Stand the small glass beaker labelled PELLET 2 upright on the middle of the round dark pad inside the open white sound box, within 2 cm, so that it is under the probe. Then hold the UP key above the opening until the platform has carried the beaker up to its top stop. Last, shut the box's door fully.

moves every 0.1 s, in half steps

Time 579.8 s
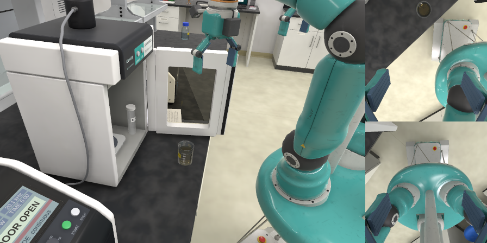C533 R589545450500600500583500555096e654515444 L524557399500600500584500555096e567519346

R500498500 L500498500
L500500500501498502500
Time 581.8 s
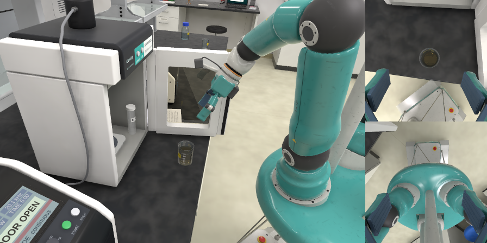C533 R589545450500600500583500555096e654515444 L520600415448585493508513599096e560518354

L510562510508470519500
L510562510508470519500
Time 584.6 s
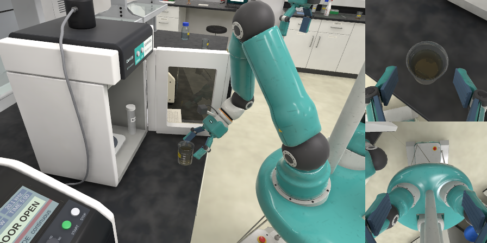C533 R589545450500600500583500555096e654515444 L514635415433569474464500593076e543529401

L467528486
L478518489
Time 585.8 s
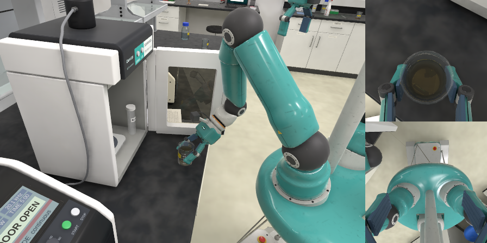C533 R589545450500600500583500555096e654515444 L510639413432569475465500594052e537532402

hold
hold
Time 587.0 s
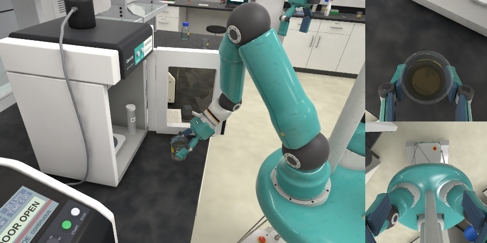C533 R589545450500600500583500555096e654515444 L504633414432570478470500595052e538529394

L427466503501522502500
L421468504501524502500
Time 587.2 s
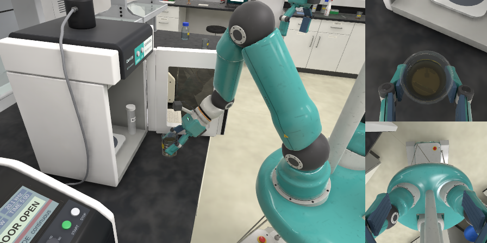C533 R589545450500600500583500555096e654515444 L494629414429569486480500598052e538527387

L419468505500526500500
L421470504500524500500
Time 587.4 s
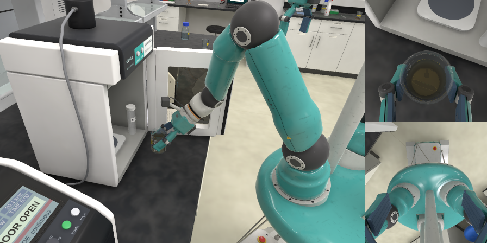C533 R589545450500600500583500555096e654515444 L485626415429570492489500599052e538526382

L429474504500522500500
L443478504501518502500
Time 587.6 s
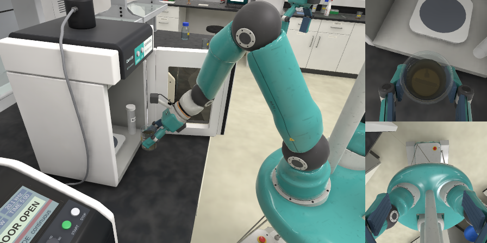C533 R589545450500600500583500555096e654515444 L477624415428570498497500600052e538526378

L461482503501512502500
L478488501500506500500
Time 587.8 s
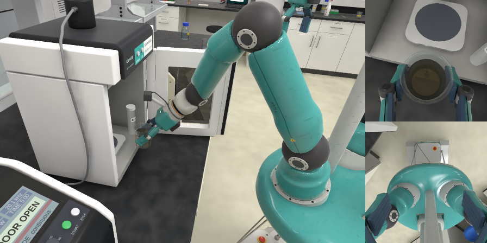C533 R589545450500600500583500555096e654515444 L473623415428569500501500600052e538526376

L491492500500504500500
hold
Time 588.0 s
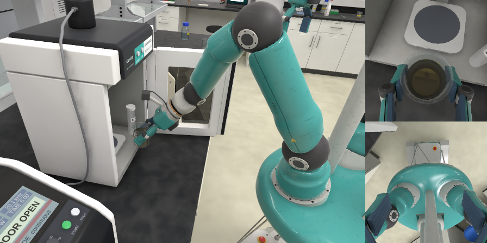C533 R589545450500600500583500555096e654515444 L473622416428569502502500600052e538526376

hold
hold
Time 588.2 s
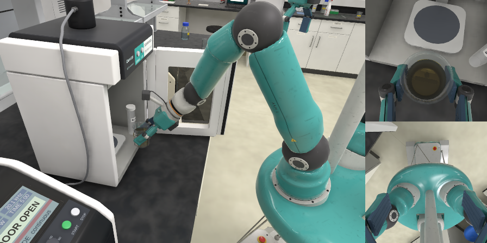C533 R589545450500600500583500555096e654515444 L473622416428569502502500600052e538526375

L494498501
L483500502
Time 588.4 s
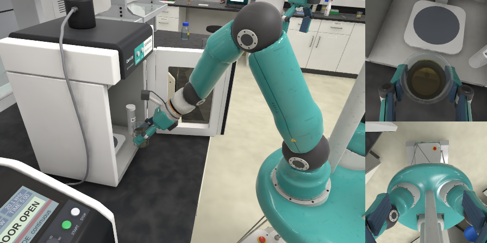C533 R589545450500600500583500555096e654515444 L472622416428569502502500600052e538526376

L468502504500504500500
L454502507500506500500
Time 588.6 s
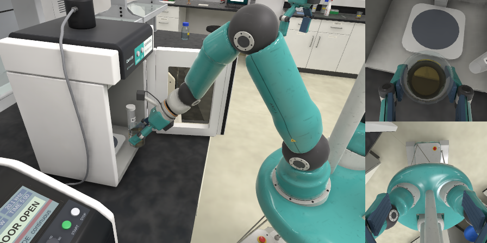C533 R589545450500600500583500555096e654515444 L468623416428570503504500600052e536527376

L438502511500506500500
L425502513500508500500
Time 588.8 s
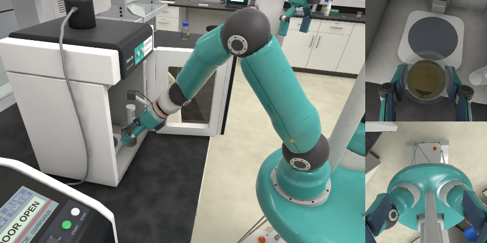C533 R589545450500600500583500555096e654515444 L460624418428570504506500600052e533529377

L421502513500508500500
L423502512501508502500
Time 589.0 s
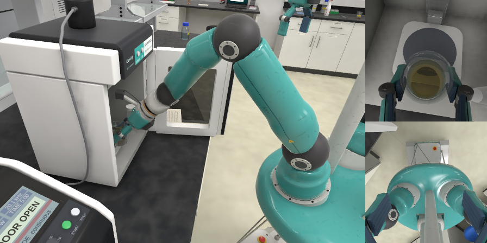C533 R589545450500600500583500555096e654515444 L451624419429570506509500600052e530532378

L429504511501508502500
L437506509500508500500
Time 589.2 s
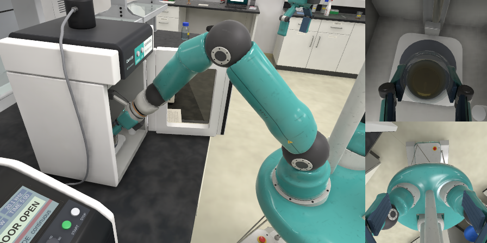C533 R589545450500600500583500555096e654515444 L444625421429570508512500599052e526536380

L452510508
L466512505501502502500
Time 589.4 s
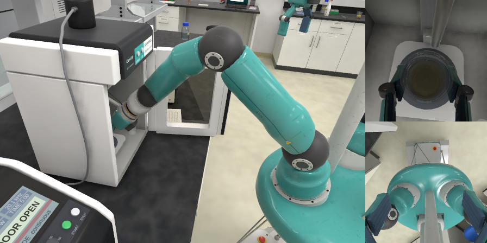C533 R589545450500600500583500555096e654515444 L439627421429570509513500599052e523539381

L481510503501502502500
L492508502
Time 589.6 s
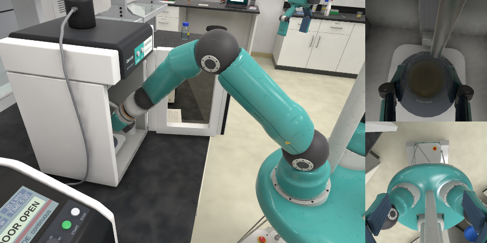C533 R589545450500600500583500555096e654515444 L437629422429570510514500599052e521541381

L498504501
L500502500
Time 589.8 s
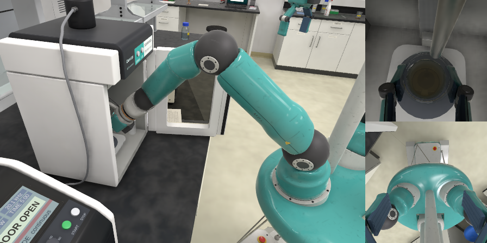C533 R589545450500600500583500555096e654515444 L437629422429569510514500599052e521541382

hold
hold
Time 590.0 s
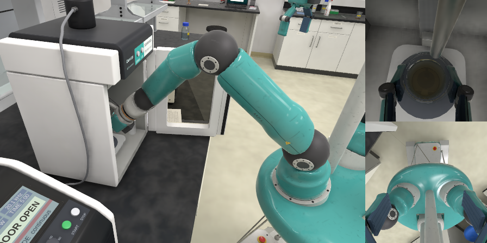C533 R589545450500600500583500555096e654515444 L437629422429569510514500599052e521541382

hold
hold
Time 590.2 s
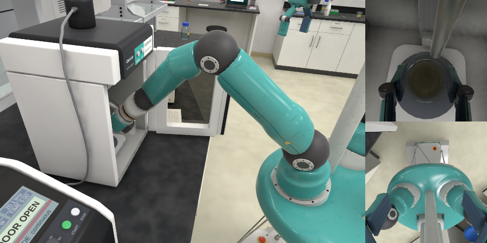C533 R589545450500600500583500555096e654515444 L437629422429569510514500599052e521541382

hold
hold
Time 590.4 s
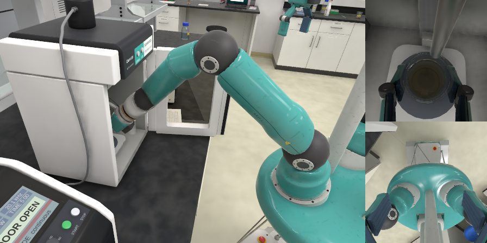C533 R589545450500600500583500555096e654515444 L437629422429569510514500599052e521541382

hold
hold
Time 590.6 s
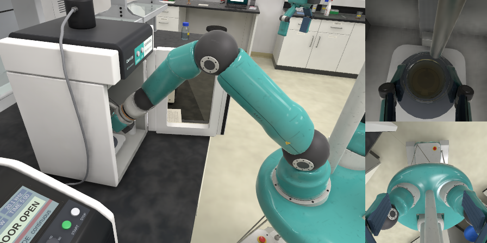C533 R589545450500600500583500555096e654515444 L437629422429569510514500599052e521541382

L500498500500500500500
hold
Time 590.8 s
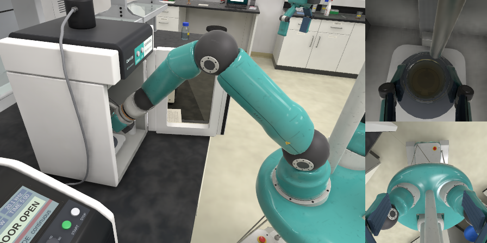C533 R589545450500600500583500555096e654515444 L437629422429569510514500599052e521541382

hold
hold
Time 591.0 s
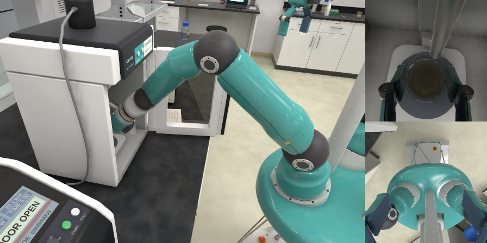C533 R589545450500600500583500555096e654515444 L437629422429569510514500599052e521541382

hold
L500498500500500500520
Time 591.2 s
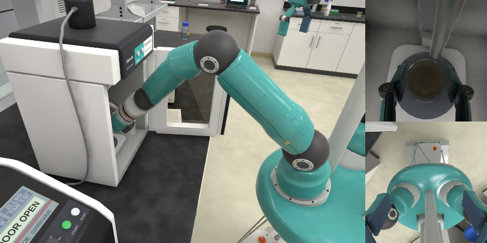C533 R589545450500600500583500555096e654515444 L437629422429569510514500599052e521541382

hold
hold
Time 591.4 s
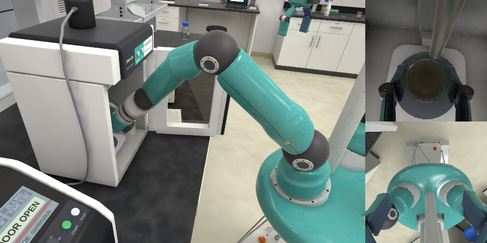C533 R589545450500600500583500555096e654515444 L437629422429569510514500599054e521541382

hold
hold
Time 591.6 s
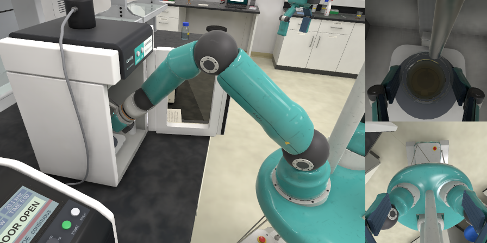C533 R589545450500600500583500555096e654515444 L437629422429569510514500599072e521541382

hold
L505498497
